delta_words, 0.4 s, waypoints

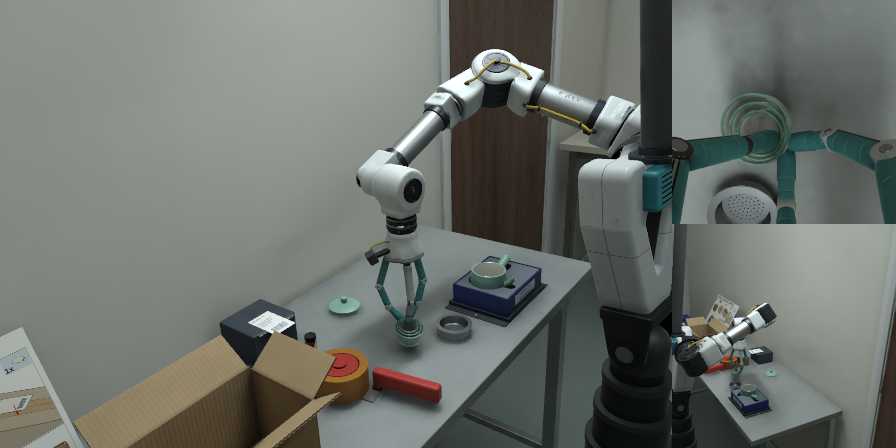R 90 671 1094, 0 100 0, -13 0 99, 4, tips 0 -10 200, 7 5 198, -5 5 198. Base. Camera 1529, -3 38 93, 100 8 0

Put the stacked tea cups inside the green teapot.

R right 32 up 94 away 26 tipaway 2 ccw 5 tipleft 2 open 1t500518493i491488495m511484493
